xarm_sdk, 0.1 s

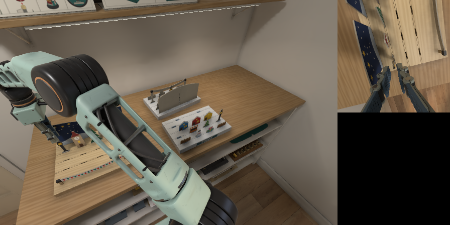R 561 344 137, 0 0 -100, -100 0 0, 18. Base. Head -27 43. Camera -6 97 636, 66 -33 -68, -45 -89 0
arm.set_servo_cartesian([561.0, 343.9, 137.3, 179.9, 0.2, -90.1])
arm.set_gripper_position(111)
base.move(0.0, 0.0, 0.0)
head.move(-26.8, 42.7)

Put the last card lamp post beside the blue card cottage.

arm.set_servo_cartesian([561.4, 344.8, 127.3, 179.9, 0.2, -90.6])
head.move(-26.7, 42.7)
